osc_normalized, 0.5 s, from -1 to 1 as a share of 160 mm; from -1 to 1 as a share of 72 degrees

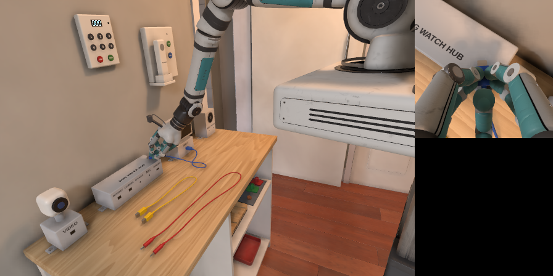R 734 140 95, 45 50 -74, 6 -84 -53, 17, tips 0 -13 147, 14 -4 147, 11 11 147, 13 -17 94, -14 -7 146. Base. Camera -38 570 512, 67 -63 -39, -71 -70 -9

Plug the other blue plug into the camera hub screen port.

[-0.053, -0.075, -0.054, 0.000, 0.000, 0.000, 0.97, 0.000, 0.000, 0.000, 0.000, 0.000, 0.000, 0.000, 0.000, 0.000, 0.000, 0.000, 0.000, 0.000, 0.000, 0.000, 0.000, 0.000, 0.000]
